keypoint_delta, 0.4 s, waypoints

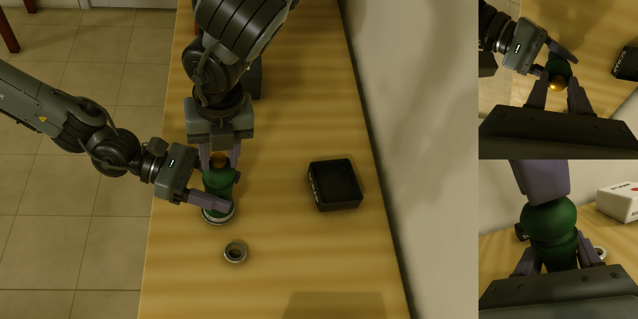R 4 654 403, 95 17 -25, -25 0 -97, 54. L -13 564 409, 0 100 0, 99 0 15, 34. Base. Camera 1589, 3 81 58, 100 -4 0

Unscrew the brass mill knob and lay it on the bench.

R499501501498500490503500508 L500499500485501457512500545 B500500500
